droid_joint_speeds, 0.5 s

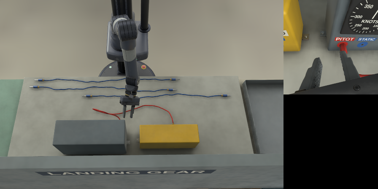R joints -12 51 107 35 -32 137, 588 44 94, 77 -15 -62, 10 -93 35, 36. Torso joints 595. Base. Camera 1144 110 1547, -43 1 -90, 1 100 1

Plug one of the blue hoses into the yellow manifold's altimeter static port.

[-0.39, -0.15, 0.00, 0.28, 0.41, -0.41, 0.67, 0.000, 0.000, 0.000, 0.000]
